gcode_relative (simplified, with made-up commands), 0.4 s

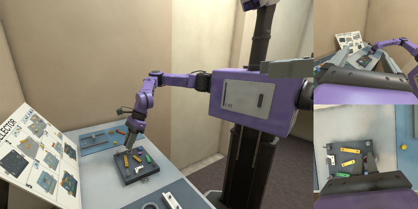R 555 -294 60, 45 -4 -89, -10 -100 0, 15. L 446 145 401, 39 -92 -9, -92 -39 -3, 94. Base. Camera 822 230 429, -61 -73 -31, -76 65 -2

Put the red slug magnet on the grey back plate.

T1 G91 G1 X0.0 Y0.3 Z-6.4 A0.0 B0.0 C0.0 S0.0
